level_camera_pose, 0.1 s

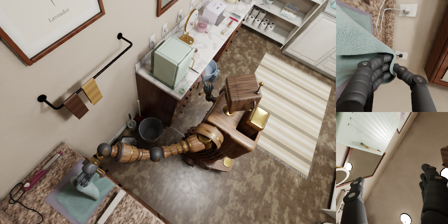R 450 1173 862, -41 -90 17, 29 -31 -91, 126, tips 0 -75 145, 23 74 147, 0 74 147, -23 74 147. L -396 1064 32, -56 29 -78, -17 -96 -24, 3, tips 0 9 144, 23 -8 146, 0 -11 147, -23 -8 146. Camera 2105, 9 90 42, 99 -10 0
R613793466459410517529469409126t500500500i500500500m500500500r500500500 L401766258444529422483404476003t500500500i500500500m500500500r500500500

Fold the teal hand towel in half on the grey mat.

L399770255443530424482405476000t500499500m500502499r500501500
